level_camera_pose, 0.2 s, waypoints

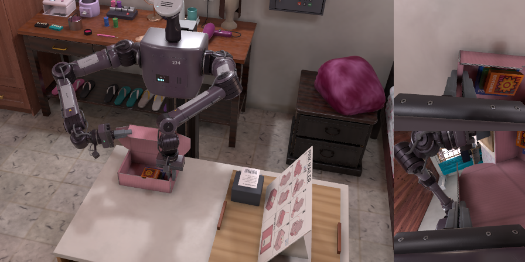R -276 1243 1514, 99 -7 13, 4 98 22, 2. L -95 1383 1393, 2 100 7, -98 1 21, 9. Base. Camera 1450, 1 63 78, 100 -1 0
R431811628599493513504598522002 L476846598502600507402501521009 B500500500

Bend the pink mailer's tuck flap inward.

R431806628599509513495596474030 L476846598502600507402500521026
